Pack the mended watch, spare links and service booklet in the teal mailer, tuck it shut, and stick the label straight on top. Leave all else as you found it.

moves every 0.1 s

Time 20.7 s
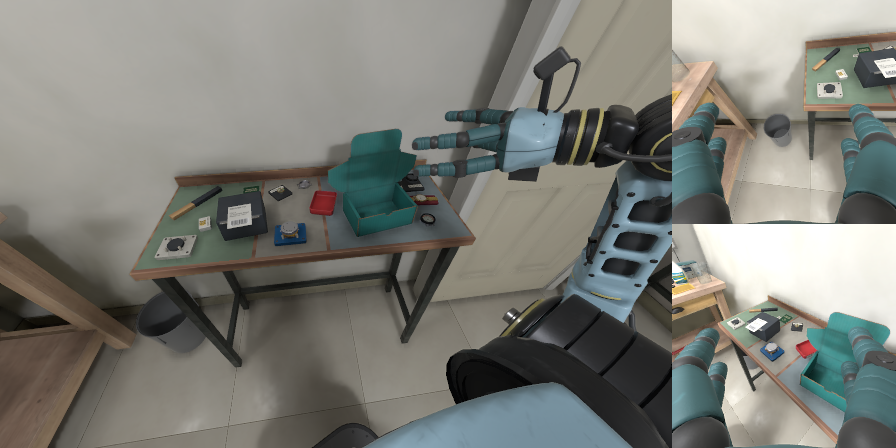C544 R542538338422529556559503581112t519434631i519566631m481566631r481434631e599594290 L384552279471550582596518523112t519566631i519434631m481434631r481566631e394585188

R501500499 L500499499
R500498499 L500498499
R500493499e500493500 L500493499e500494500
R500486499e500486500 L501486499e500487500
R501478499e500479500 L501478499e500479500
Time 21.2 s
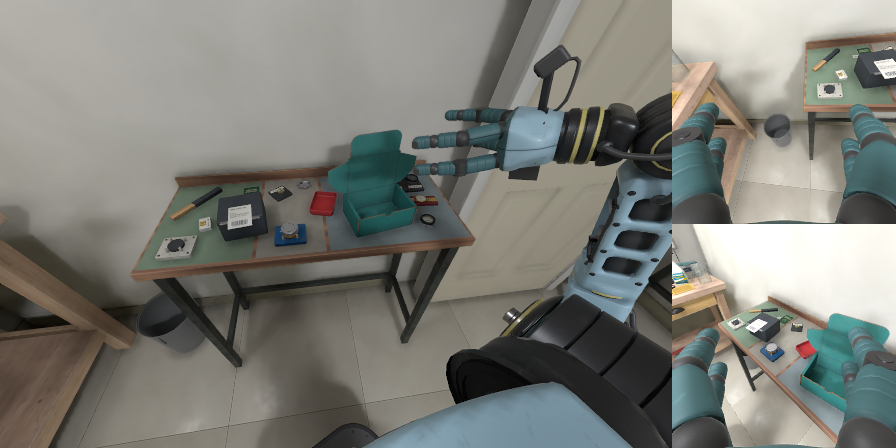C544 R542537338422529556559503581112t519434631i519566631m481566631r481434631e599593290 L384552279471550582596518523112t519566631i519434631m481434631r481566631e393584188

R501471498e501472502 L501471498e498471500
R501467498e502468503 L501467498e497468500
R501466498e502467503 L500466499e497467500
R501468499e501469501 L500468499e499469500
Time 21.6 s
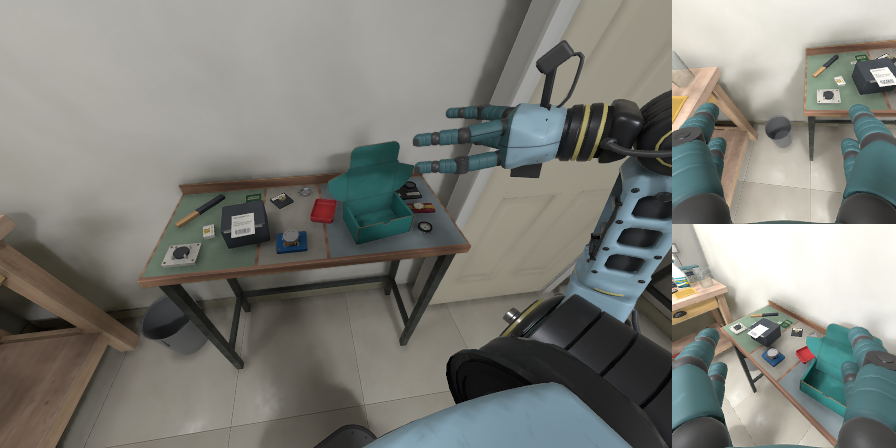C544 R542536338422529556559504581112t519434631i519566631m481566631r481434631e599593291 L384551279471550582596518523112t519566631i519434631m481434631r481566631e393584188

R501469499e500470500 L500469499e500470500
R500470499e500471499 L501470499e501471500
R500469499e500470500 L501469499e500470500
R500470499e500470500 L501470499e500470500
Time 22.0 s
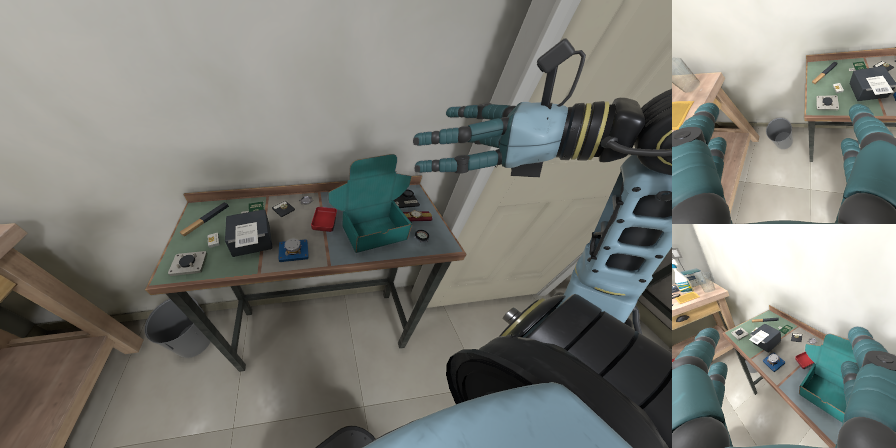C544 R542536338422529556559504581112t519434631i519566631m481566631r481434631e599593291 L384551279471550582596518523112t519566631i519434631m481434631r481566631e392583188

R501470499e500471500 L501470499e500471500
R501471499e500471500 L501470499e500471500
R501471499e500472500 L500471499e500472500
R501472498e499473499 L500472498e501473500
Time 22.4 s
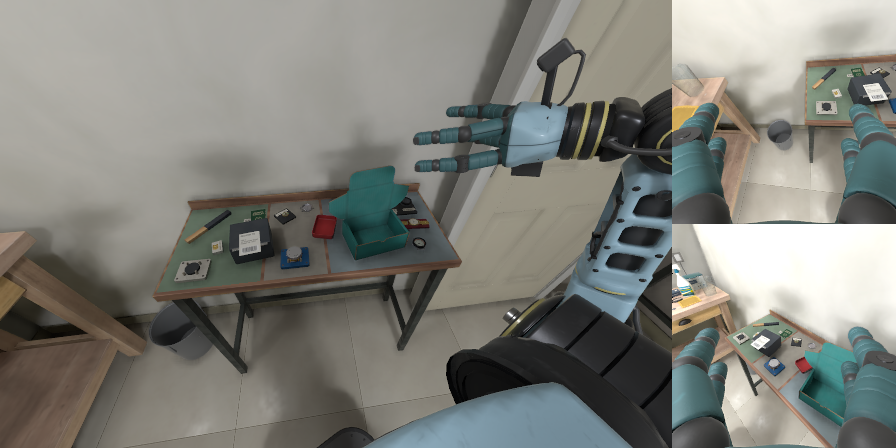C544 R542536338422529556559503581112t519434631i519566631m481566631r481434631e599593291 L384550279471550582596518523112t519566631i519434631m481434631r481566631e392583188

R500472498e499472499 L500472498e501473500
R500474498e498474498 L501474498e502474499
R500478499e497478496 L501478499e504478499
R501485499e497486496 L501485499e504486499
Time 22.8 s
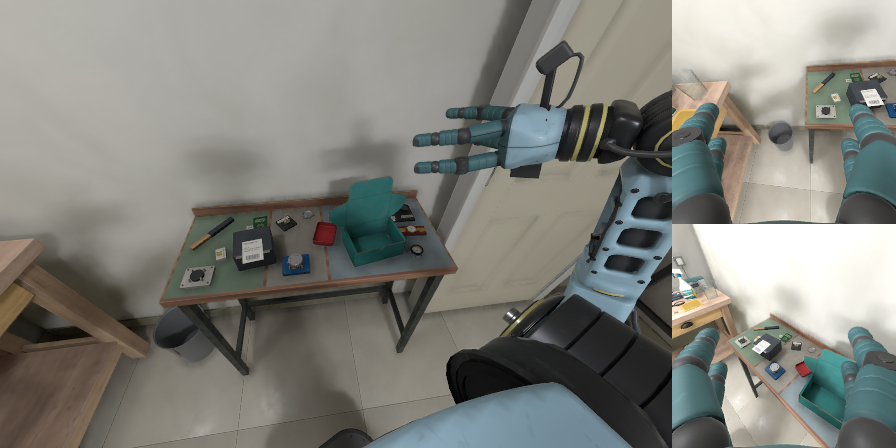C544 R542537338422529556559503581112t519434631i519566631m481566631r481434631e599594290 L384551279471550582596518523112t519566631i519434631m481434631r481566631e393584188

hold
hold
hold
hold
hold
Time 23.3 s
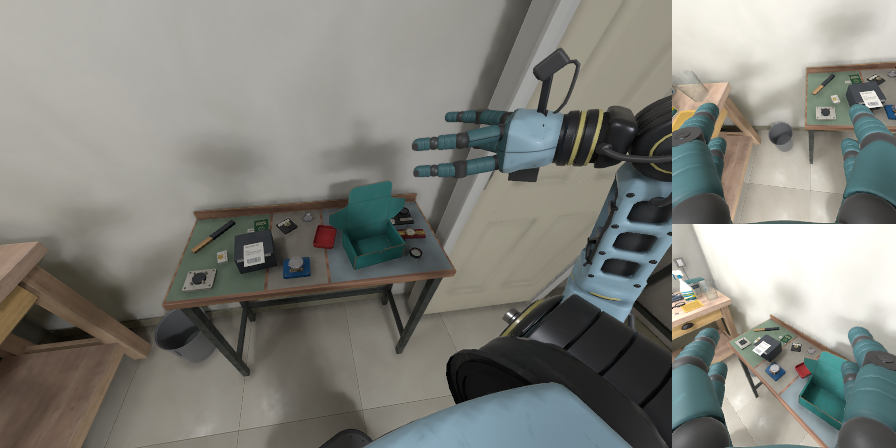C544 R542538338422529556559504581112t519434631i519566631m481566631r481434631e598595289 L384552279471550582596518523112t519566631i519434631m481434631r481566631e394585187

L504501501501501498500
L511503507502504493500e500501500
L522507516505509486500e501502500
L534510524508513476500e502503499
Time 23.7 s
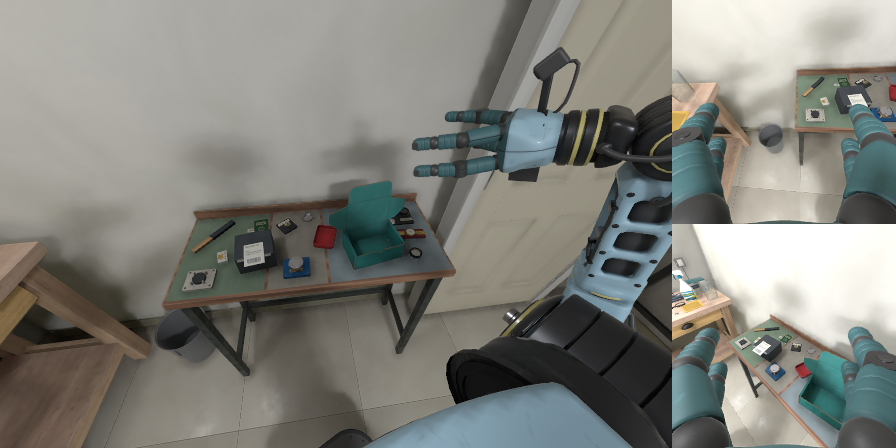C544 R542538338422529556559503581112t519434631i519566631m481566631r481434631e598595290 L387553281477550583597512520112t519566631i519434631m481434631r481566631e394585188

L548512531510517465500e503506500
L560510534512520452500e505508500
L568504534513520439500e506510500
L568495531512519424500e508512500
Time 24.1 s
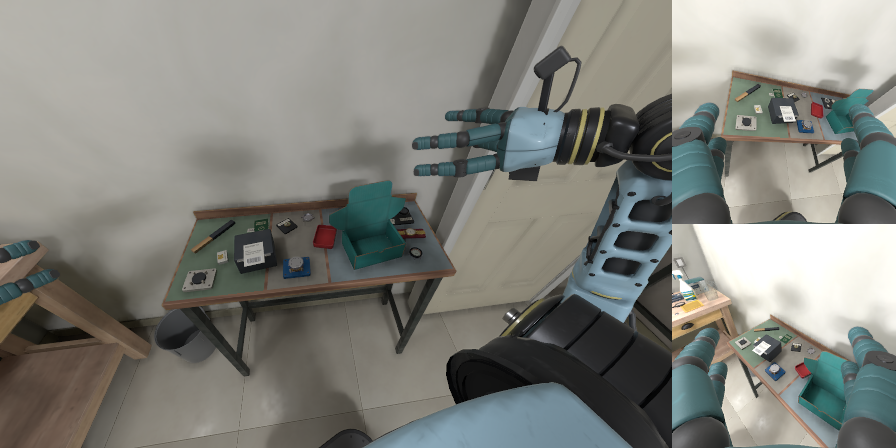C544 R542537338422529556559503581112t519434631i519566631m481566631r481434631e599594290 L407556293520539590591458498112t519566631i519434631m481434631r481566631e395587188

L559486528509516410500e510513499
L540481527504511396500e511514498
L511483529498505384500e513515498
L477500534489497374500e514517497
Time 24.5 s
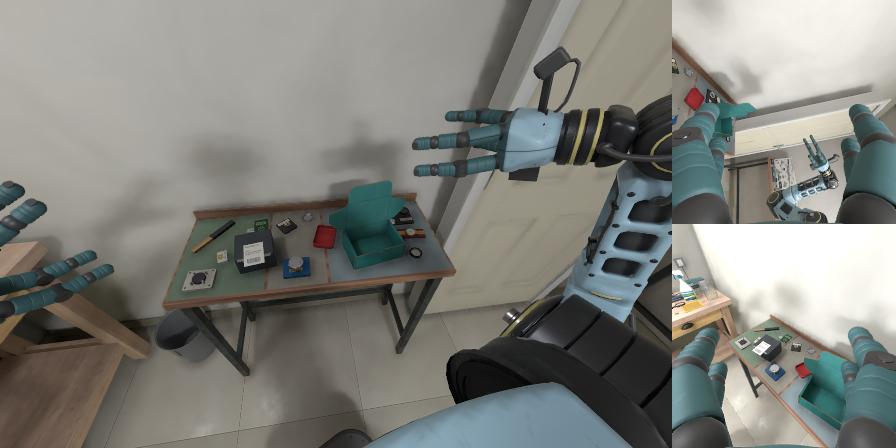C544 R542538338422529556559504581112t519434631i519566631m481566631r481434631e598594290 L420550302549491586503401488112t519566631i519434631m481434631r481566631e397591187

L446533540481489367500e516517496
L425582542471481363500
L422641534462473363500
L438692514454465365500e518515493
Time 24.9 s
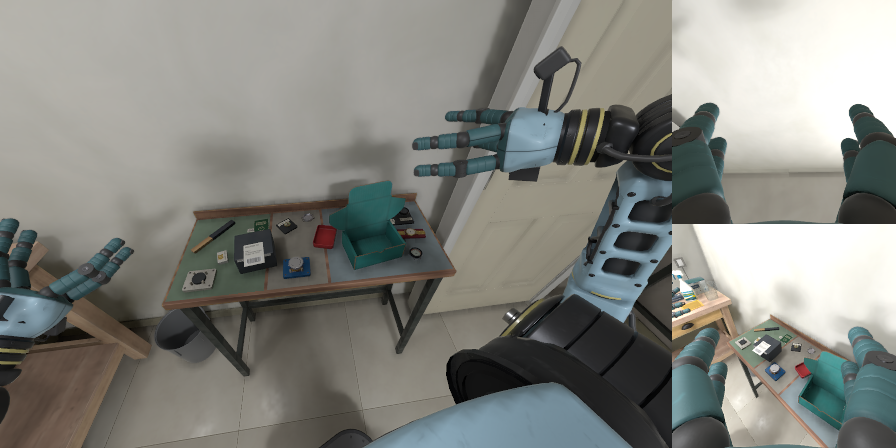C544 R542538338422529556559504581112t519434631i519566631m481566631r481434631e599594289 L398574315500479598401486497112t519566631i519434631m481434631r481566631e402596186

L459687493458462370500e519517497
L479641480472459375500e520520503
L494589476486455383500e521521509
L499551477495450392500e519520515
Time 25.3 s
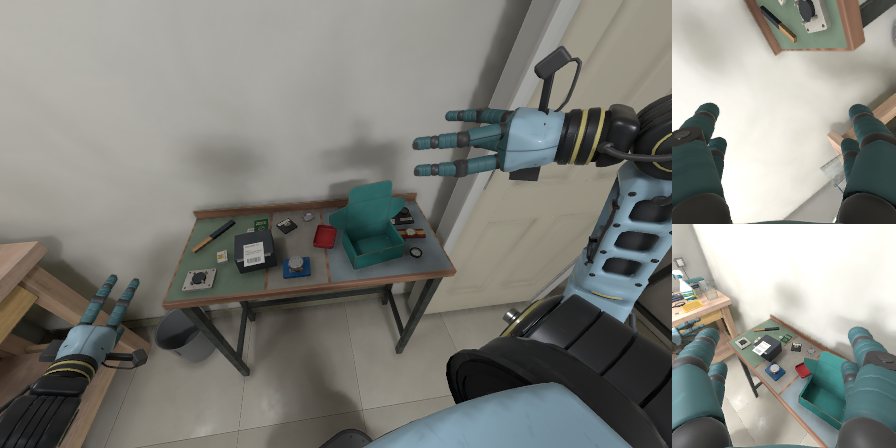C544 R542537338422529556559503581112t519434631i519566631m481566631r481434631e599594290 L388617312470531590455579458112t519566631i519434631m481434631r481566631e409602186

L499529477497447404500e516518520
R500500499 L500514475496447415500e512515523
L504505474494450425500e509512524
L511500473492455434500e508509523
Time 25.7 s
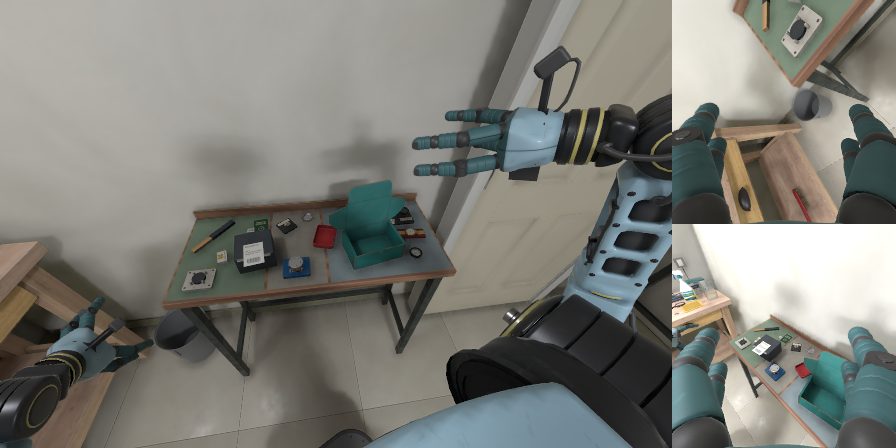C544 R542538338422529556559504581112t519434631i519566631m481566631r481434631e599594289 L389625303475569568571561465112t519566631i519434631m481434631r481566631e413607191

L516497474491461444500e506507522
L519495476490467453500e505506519
L518494479490474462500e504505517
L516494483492480471500e503503514
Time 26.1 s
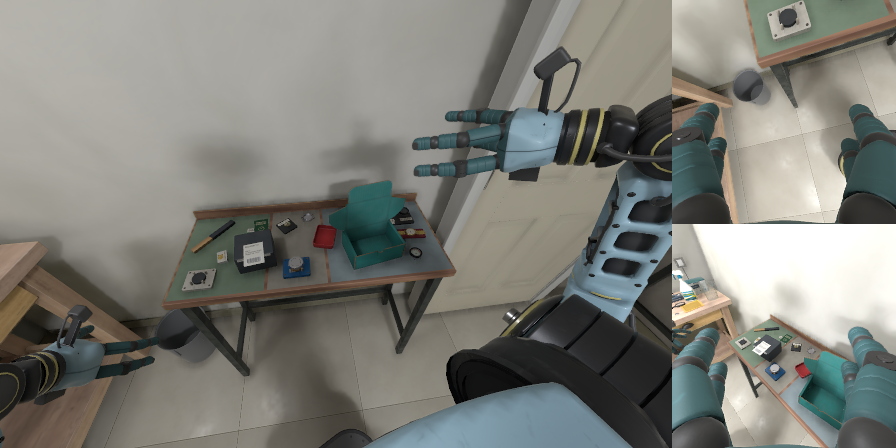C544 R542538338422529556559504581112t519434631i519566631m481566631r481434631e598594289 L395624295493584554599513492112t519566631i519434631m481434631r481566631e415609197

L511494488494487481500
L506496492496492489500
hold
L501499498
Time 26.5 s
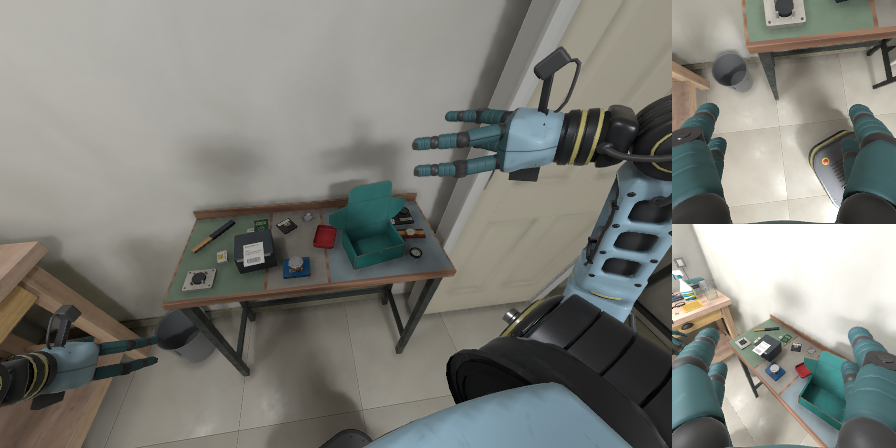C544 R542538338422529556559504581112t519434631i519566631m481566631r481434631e598594289 L397624293500587550600500501112t519566631i519434631m481434631r481566631e416610199

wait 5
L500499498
hold
hold
hold
hold
R497498497500499501500
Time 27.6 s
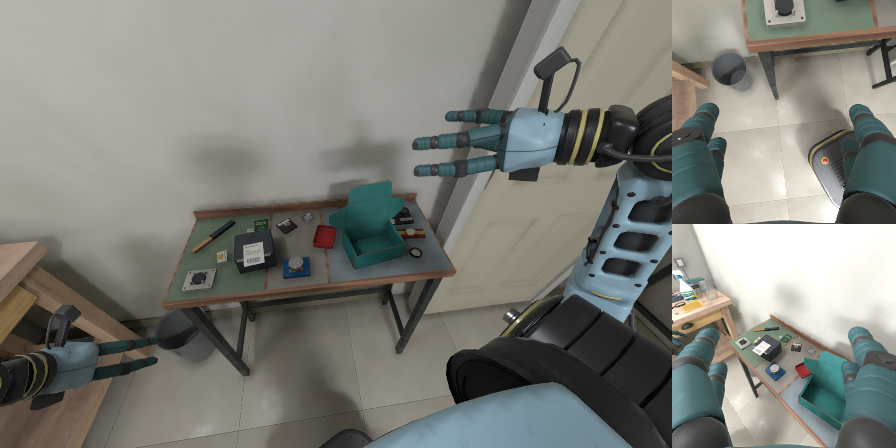C544 R542538338422529556559504581112t519434631i519566631m481566631r481434631e598594289 L397623293500587550600500501112t519566631i519434631m481434631r481566631e416610199

R492496495498496505500
R482492490496492510500e498502500
R473487484493487516500e497503500
R464480477488481523500e496504501
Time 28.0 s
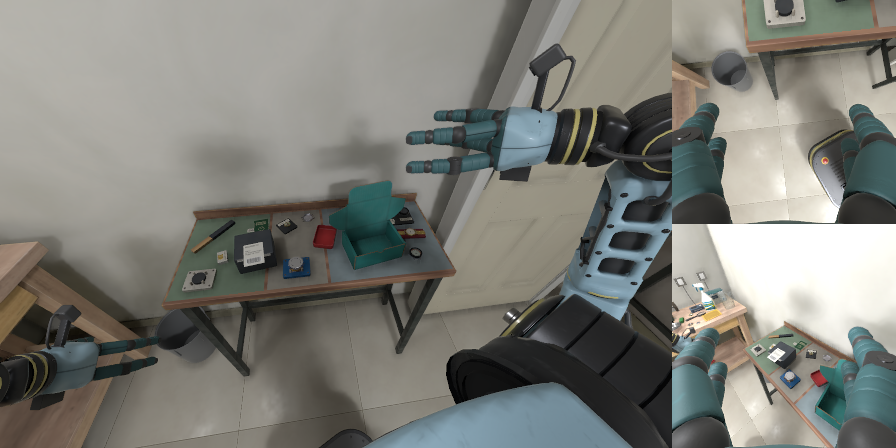C544 R536535335415523547551514585112t519434631i519566631m481566631r481434631e598595290 L397623293499587550600500501112t519566631i519434631m481434631r481566631e416610199

R458473468482475531500e494505502
R457464460473469538500e492507502
R462455454462463544500e490509502
R473446451449456548500e487511501
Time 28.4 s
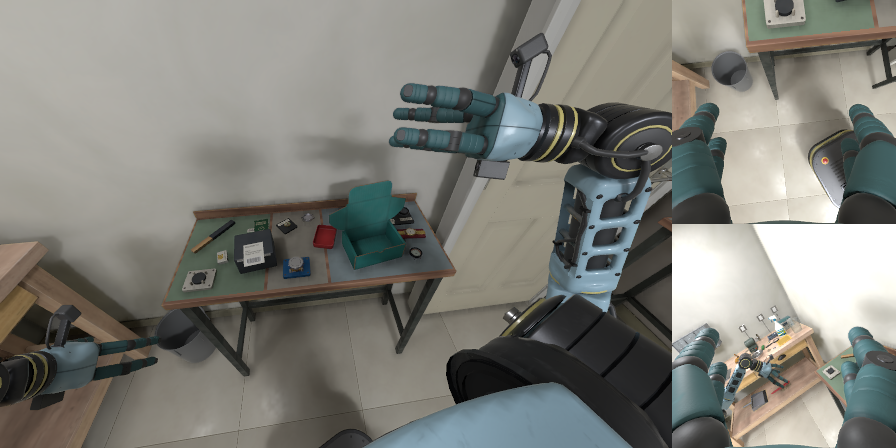C544 R523523322401494514509552585112t519434631i519566631m481566631r481434631e596596290 L397623293499587550600500501112t519566631i519434631m481434631r481566631e416610199

R488441455435449548500e485513501
R504439464423441545500e483515500
R519442479412431539500
R531448496406420533500
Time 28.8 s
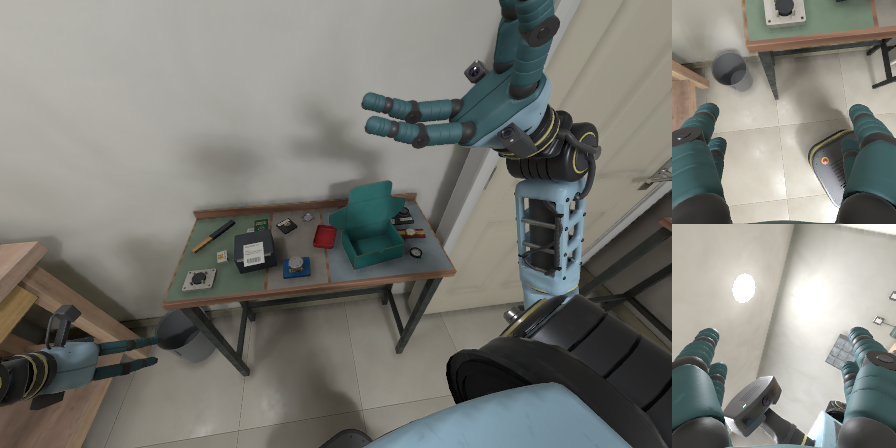C544 R524504311419444481442582505112t519434631i519566631m481566631r481434631e592600291 L397623293499587550600500501112t519566631i519434631m481434631r481566631e416610199

R537458514403407527500
R538470532405395523500
R531484548408383521500
R518499562411375522500
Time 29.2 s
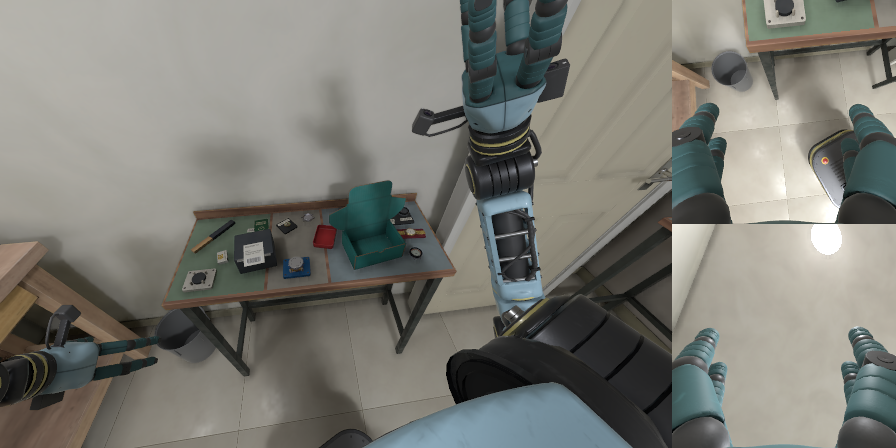C544 R536493321460409492496511401112t519434631i519566631m481566631r481434631e585605290 L397623293499587550600500501112t519566631i519434631m481434631r481566631e416610199

R496515572412369523500
R464534578409367523500
R423558576403374516500
R391583561403394500500e489502506
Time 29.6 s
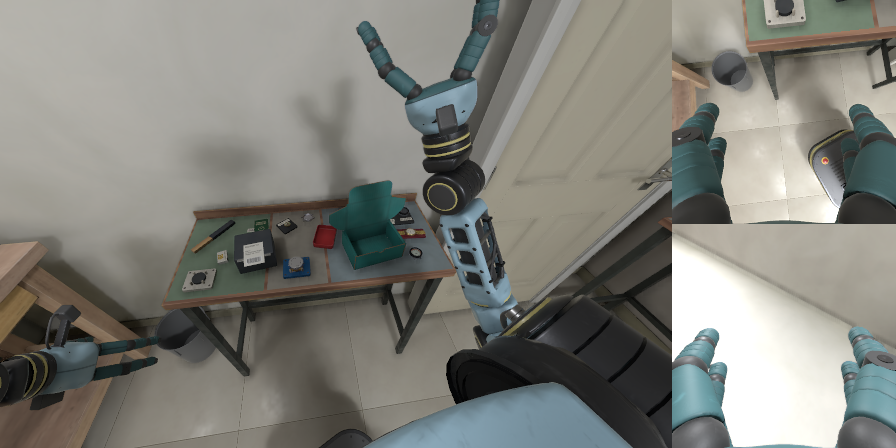C544 R524504346461415536591459502112t519434631i519566631m481566631r481434631e579609289 L397623293499587550600500501112t519566631i519434631m481434631r481566631e416610199

R379606539413421479500e497497509
R389623515430447460500e504494509
R412634497447464448500e507493509
R438637484460473442500e509492509
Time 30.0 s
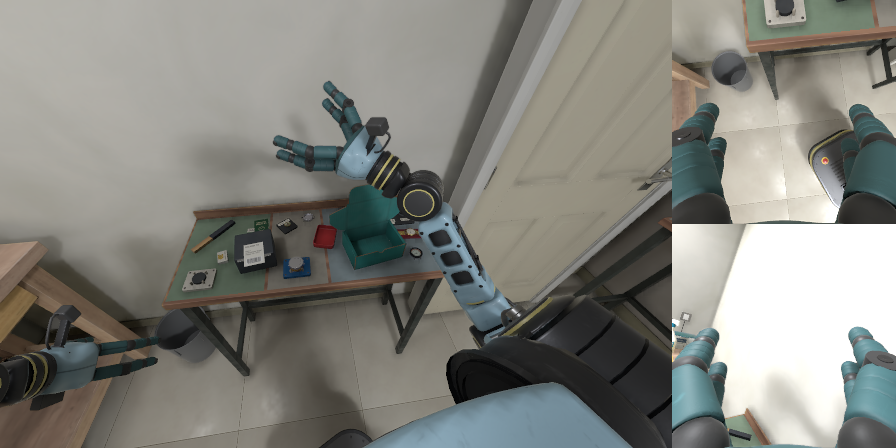C544 R492537353417465544555465576112t519434631i519566631m481566631r481434631e579608291 L398623293499587550600500501112t519566631i519434631m481434631r481566631e417610199

R464635475469477441500e509491509
R486627469475478442500e508491509 L500499499
R504615464479479446500e507491509
R517600462481480450500e506492509
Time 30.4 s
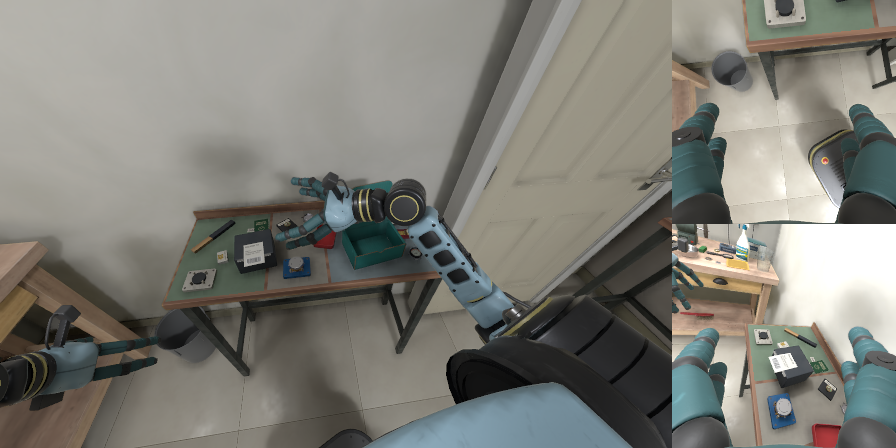C544 R483583343409538519509472596112t519434631i519566631m481566631r481434631e581606292 L397623293500587550600500501112t519566631i519434631m481434631r481566631e416610199

R526585462483481455500e505492509
R531570465485483461500e504493509
R533555469487485467500e503494508
R531542474489487473500e502496507
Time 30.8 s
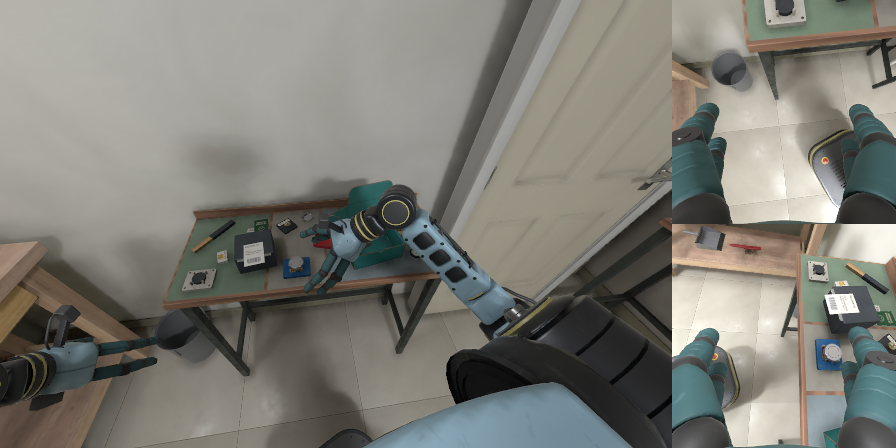C544 R492606332431572496483489598112t519434631i519566631m481566631r481434631e583604294 L397623293500587550600500501112t519566631i519434631m481434631r481566631e416610199

R526530480491490478500e501496506
R519520486494493484500e500497505
R512511491e499498503
R507505495498497495500
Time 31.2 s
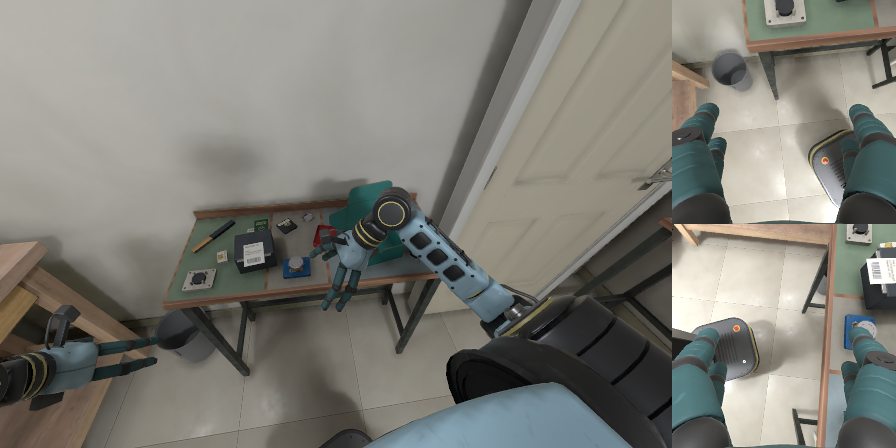C544 R499613327444582486475499597112t519434631i519566631m481566631r481434631e584603295 L397623293500587550600500501112t519566631i519434631m481434631r481566631e416610199

hold
R501500499500499499500
hold
hold
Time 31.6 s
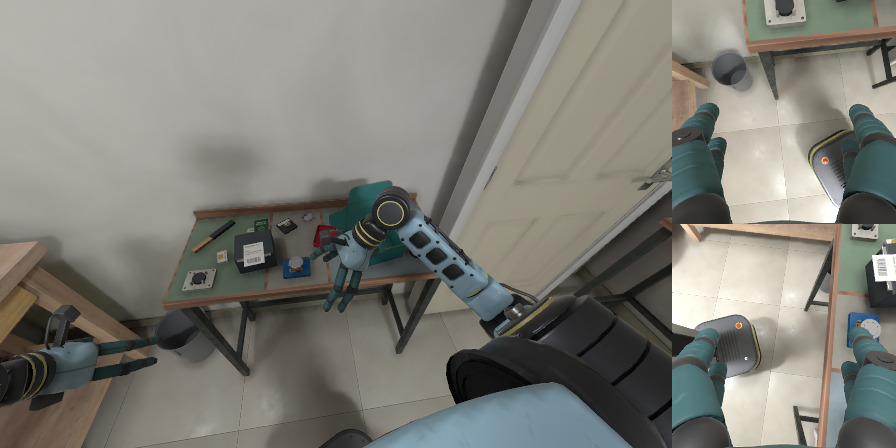C544 R499614327446583485473500596112t519434631i519566631m481566631r481434631e584603295 L397623293500587550600500501112t519566631i519434631m481434631r481566631e416610199

hold
hold
hold
R501499498
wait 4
B501498499
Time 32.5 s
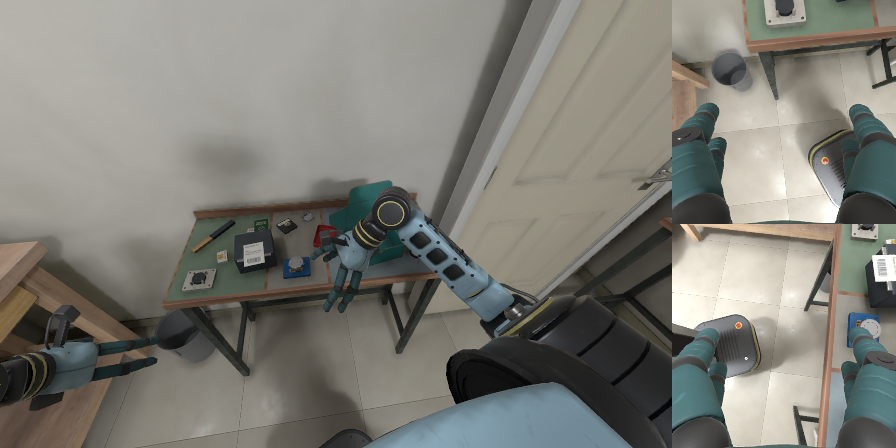C544 R499613327446583485473500596112t519434631i519566631m481566631r481434631e584603295 L397623293500587550600500501112t519566631i519434631m481434631r481566631e416610199

B504492497
B510483493
B516472488
B521463484
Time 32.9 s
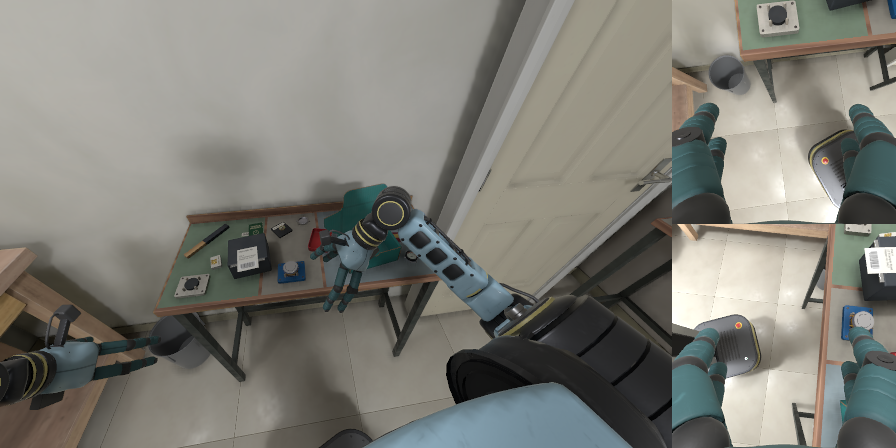C544 R499613328446583485473500596112t519434631i519566631m481566631r481434631e585603297 L398623294500586550600500501112t519566631i519434631m481434631r481566631e417610202

B524455481
B528448479
B530443476
B532440475
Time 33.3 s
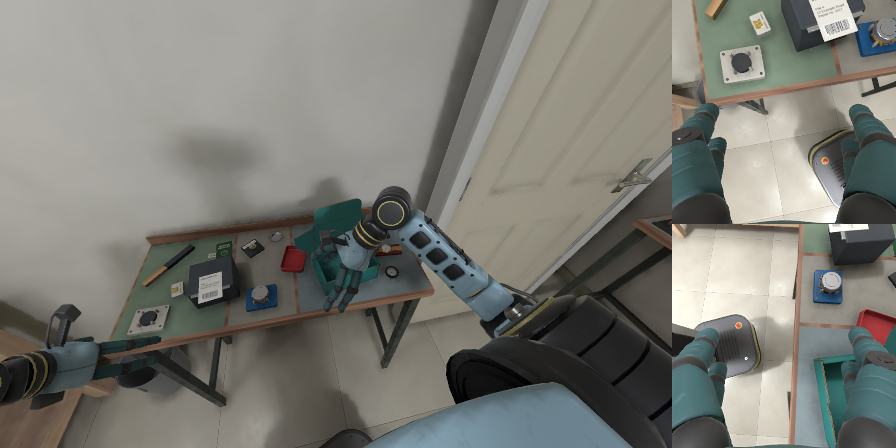C544 R499613327446583485473500596112t519434631i519566631m481566631r481434631e587603298 L398623293500587550600500501112t519566631i519434631m481434631r481566631e418610204

B533439474
B533438474
B532440475
B530444477
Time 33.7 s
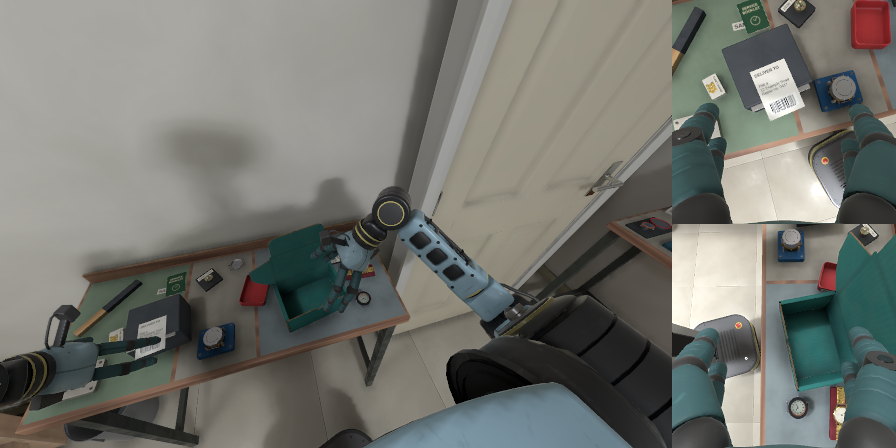C545 R499613327446583485473500596112t519434631i519566631m481566631r481434631e584603294 L397623293500587550600500501112t519566631i519434631m481434631r481566631e416610199

B528450479
B524456481
B520464484
B515473488
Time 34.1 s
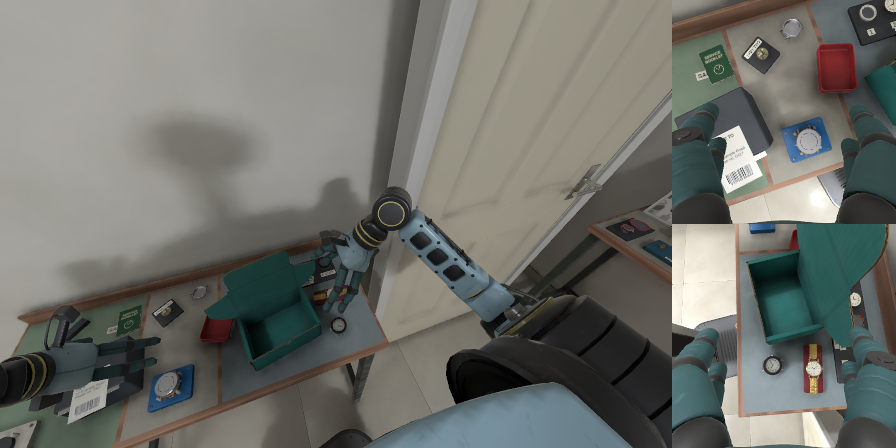C545 R499614326446582485473500596112t519434631i519566631m481566631r481434631e583603294 L397623292499587550600500501112t519566631i519434631m481434631r481566631e416610198

B509483493
B504493497
hold
hold
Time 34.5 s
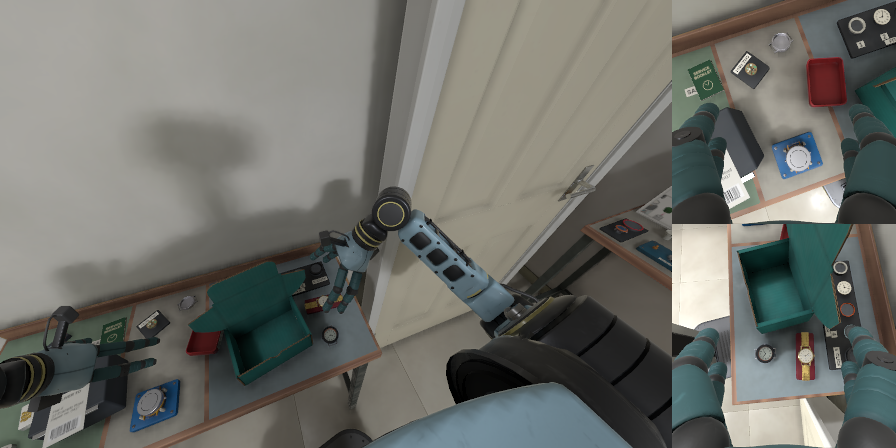C545 R499613326446582485473500596112t519434631i519566631m481566631r481434631e583603294 L397623292499587550600500501112t519566631i519434631m481434631r481566631e416610198

hold
hold
hold
hold
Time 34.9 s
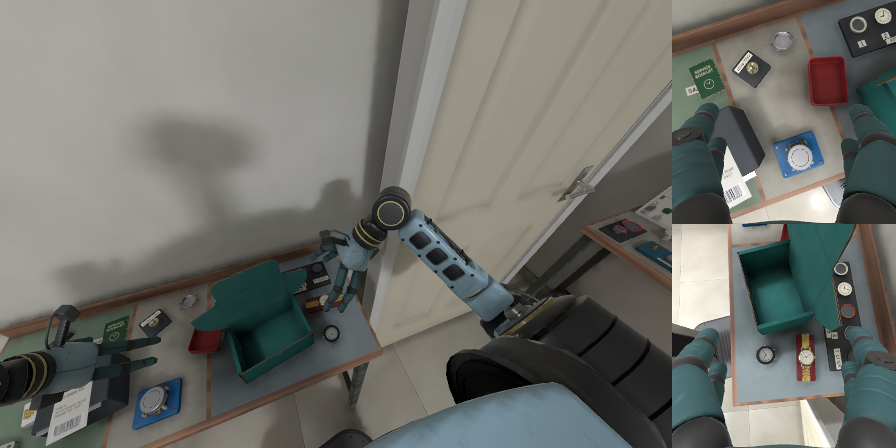C544 R499613327446583485473500596112t519434631i519566631m481566631r481434631e584603295 L397623293500587550600500501112t519566631i519434631m481434631r481566631e416610199

hold
hold
hold
hold
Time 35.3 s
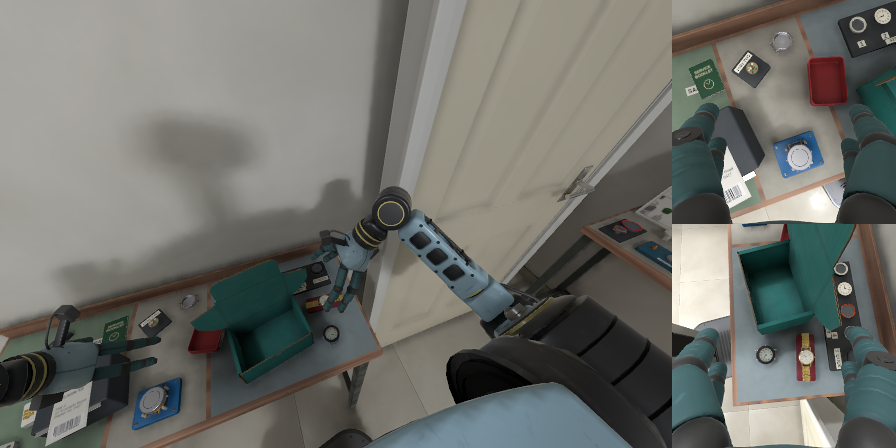C544 R499613327446583485473500596112t519434631i519566631m481566631r481434631e584603295 L397623293500587550600500501112t519566631i519434631m481434631r481566631e416610199

hold
Rt500498499i500502499m500502499r500498499
Rt500491496i500509496m500509496r500491496
Rt500481489i500519489m500519489r500481489
Rt500476484i500525484m500525484r500475484
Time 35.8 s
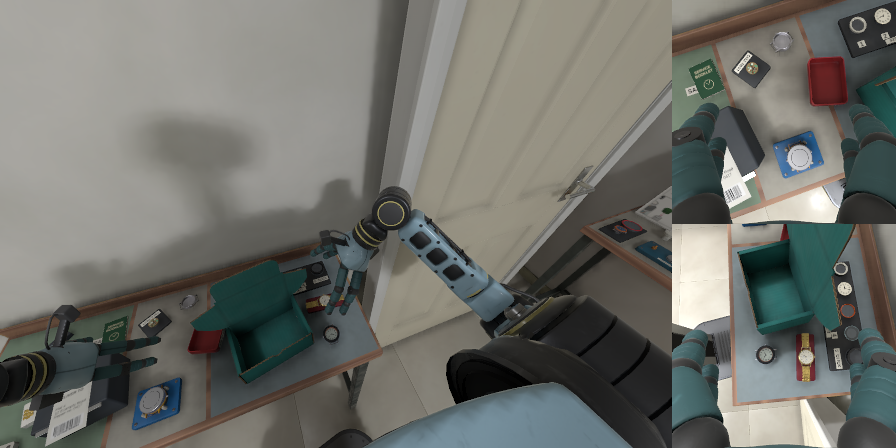C544 R499613327446583485473500596112t519421625i519577626m481577626r481423626e584603295 L397623293500587550600500501112t519566631i519434631m481434631r481566631e416610199

Rt500480486i500521485m500521485r500479485
hold
hold
Rt500499499
hold
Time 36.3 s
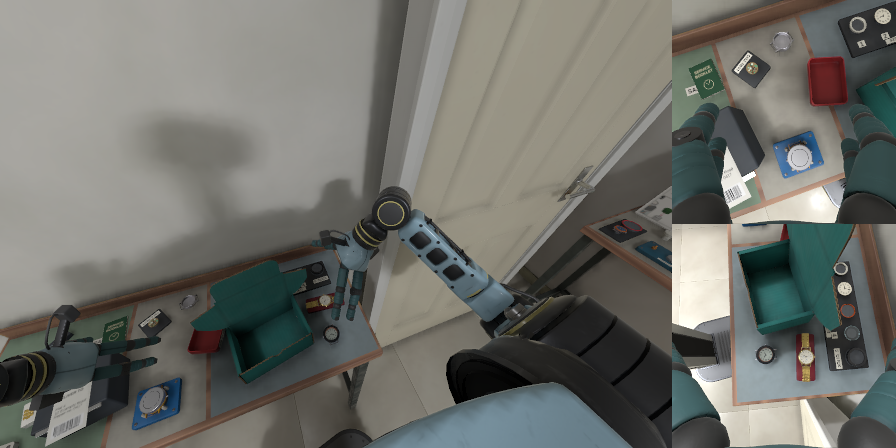C544 R499613327446583485473500596112t519406613i519593614m481593614r481406613e584603295 L397623293500587550600500501112t519566631i519434631m481434631r481566631e416610199

R500503500t500513509i500487509m500487509r500513509 L501497499t500488500i500512500m500512500r500488500
R498509503 L501492499
R496519507t500511506i500487508m500487508r500513508 L501485500t500489500i500511500m500511500r500489500
R493531512t500509505i500489506m500489506r500511506 L500478500t500489499i500510499m500510499r500490499
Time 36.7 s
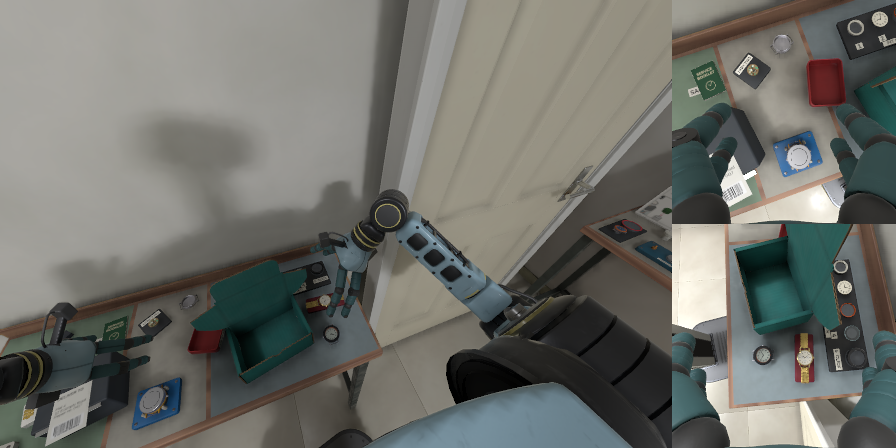C544 R498616328446583485473500596112t519418622i519582622m481582621r481417621e583603295 L397621293499587550600500501093t519554631i519445631m481445631r481555631e416609200

R490544516t500509506i500491506m500490506r500510506 L500475500t500489500i500511500m500511500r500489500
R487554520t500513508i500487508m500487508r500513508 L500476500t500489500i500511500m500511500r500489500
R486558521t500513507i500488507m500489507r500511507 L501482500t500488500i500512500m500512500r500488500
R487558519t500513504i500487504m500489504r500511504 Lt500488500i500511500m500511500r500489500
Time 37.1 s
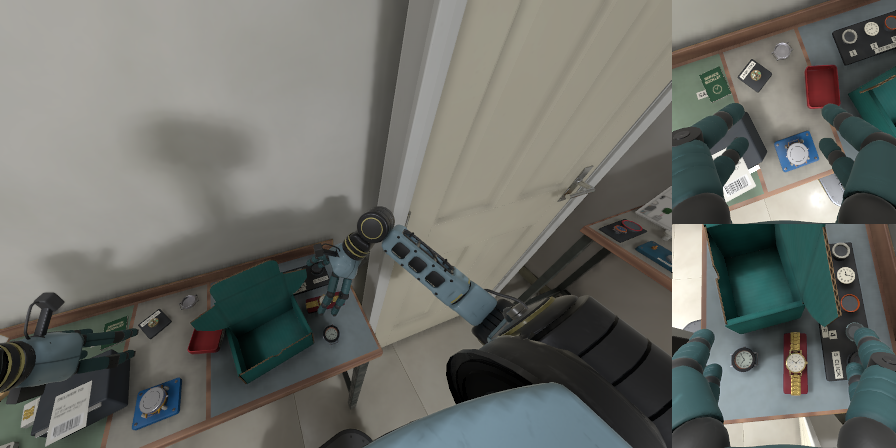C544 R494633334446582484473501596112t519433630i519568630m481569630r481431630e580606294 L397614293499587550600500501065t519539631i519458631m481458631r481542631e413608203

R491550514t500512502i500488502m500488502r500512502 L501495499t500488500i500511500m500511500r500489500
R495539508t500513501i500487501m500489501r500511501 Lt500495500i500512500m500512500r500488500
R498526504t500512500i500488500m500487500r500513500 Lt500495500i500505500m500505500r500495500
Rt500511500i500488500m500488500r500512500 Lt500497500i500505500m500505500r500495500
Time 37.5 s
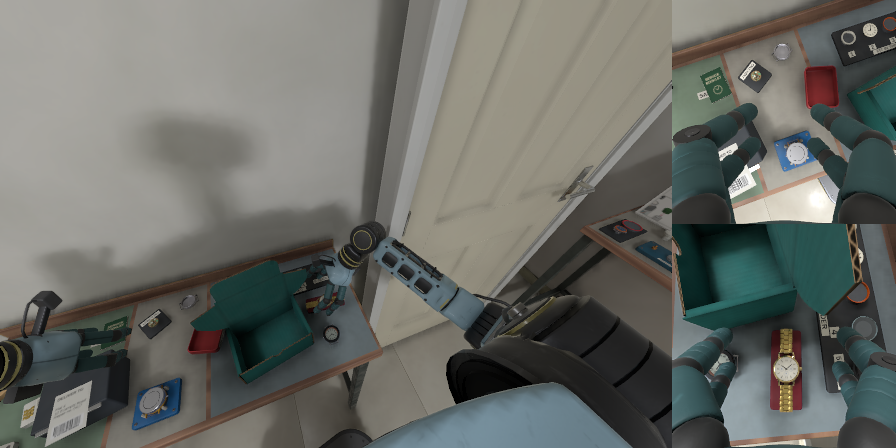C544 R492645337446582484473500596089t519448631i519554631m481555631r481445631e577608293 L398613293499587550600500501046t519531631i519469631m481469631r481531631e413608204

R500506500t500511500i500489500m500488500r500512500 Lt500495499i500505499m500505499r500495499
Rt500511500i500489500m500488500r500512500 Lt500489497i500517496m500517496r500483496
Rt500511500i500489500m500488500r500512500 Lt500496499i500506499m500506499r500494499
Rt500509500i500489500m500488500r500512500 Lt500502501i500498501m500498501r500502501
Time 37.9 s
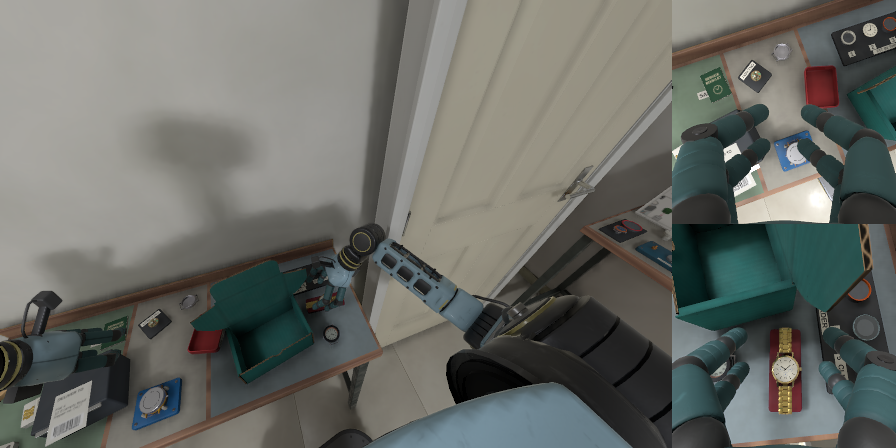C544 R492646338446583485473500596064t519461631i519541631m481541631r481459631e577608293 L398613293500587550600500501028t519523630i519479630m481479630r481521630e413608204

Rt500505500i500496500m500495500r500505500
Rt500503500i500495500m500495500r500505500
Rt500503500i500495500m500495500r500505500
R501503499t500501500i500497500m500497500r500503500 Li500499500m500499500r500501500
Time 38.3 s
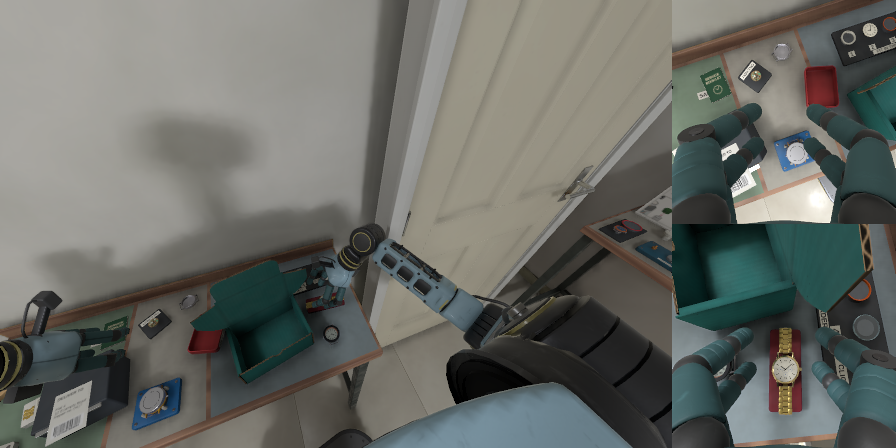C544 R492646338446583485473500596053t519466631i519535631m481535631r481465631e577608293 L398613293500587550600500501039t519528631i519472631m481472632r481528631e413608204

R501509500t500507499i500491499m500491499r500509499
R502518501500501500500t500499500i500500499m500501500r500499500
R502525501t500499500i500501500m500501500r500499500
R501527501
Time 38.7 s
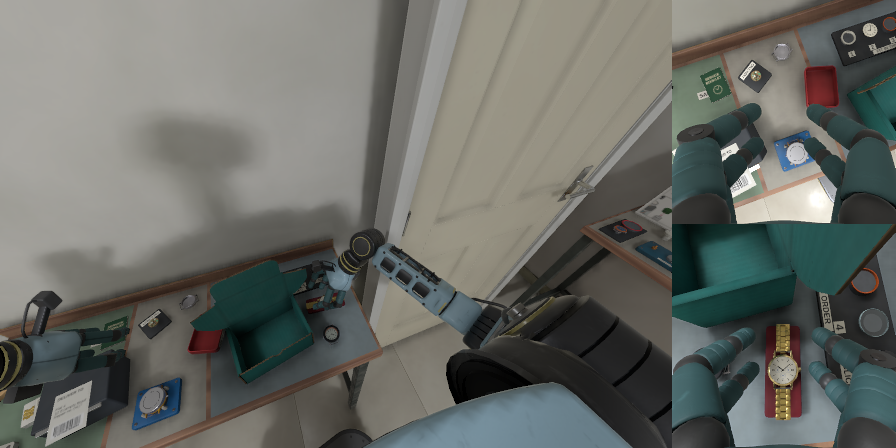C544 R492652338446583485474500597050t519467631i519533631m481533631r481467631e576608292 L398613293500587550600500501039t519528631i519472631m481472631r481528631e413608204

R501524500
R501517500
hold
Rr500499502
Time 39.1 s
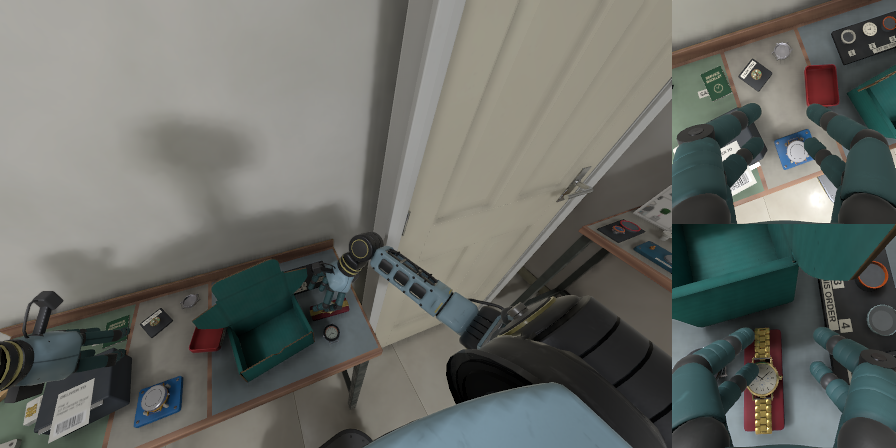C544 R492654340446582484475502597052t519466631i519534631m481534631r481467629e575609294 L397614294500586550600500501039t519528631i519472631m481472631r481528631e413608206

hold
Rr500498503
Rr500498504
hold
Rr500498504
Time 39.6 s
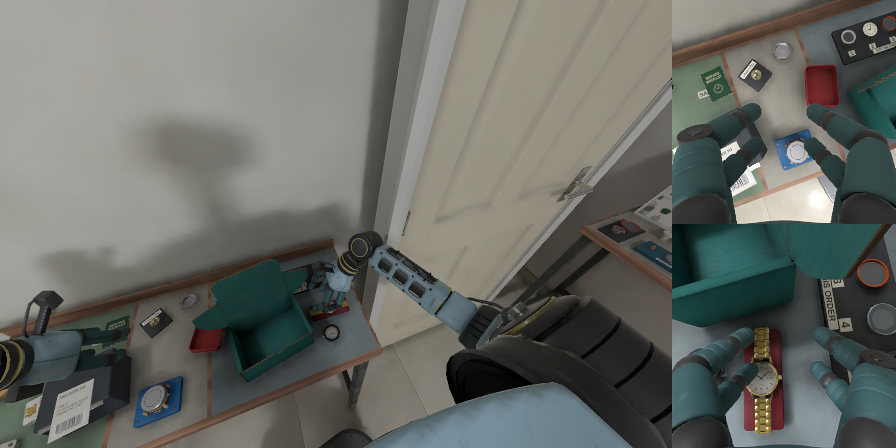C544 R492654340446583483475503597052t519466631i519534631m481534631r481467630e575609294 L398613294500586550600500501039t519528631i519472631m481472631r481528631e413608205

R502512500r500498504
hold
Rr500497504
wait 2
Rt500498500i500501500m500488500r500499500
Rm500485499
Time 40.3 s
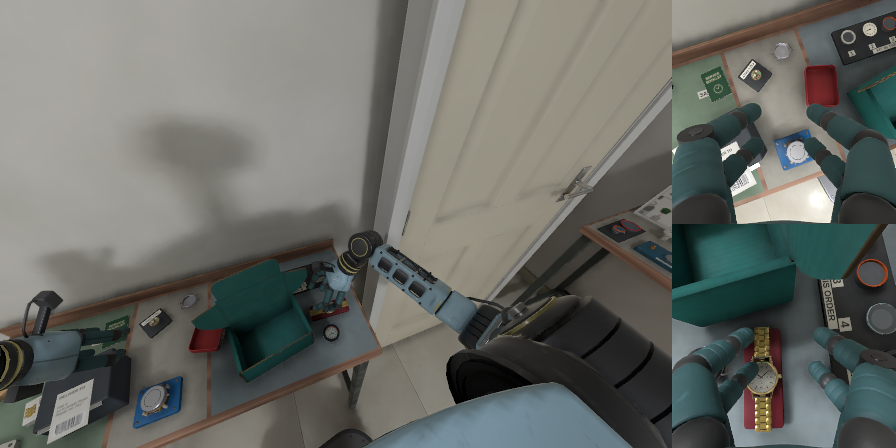C544 R492654339446583483475503597053t519465631i519534631m481529631r481467631e575609294 L397613294500586550600500501039t519528631i519472631m481472631r481528631e413608205

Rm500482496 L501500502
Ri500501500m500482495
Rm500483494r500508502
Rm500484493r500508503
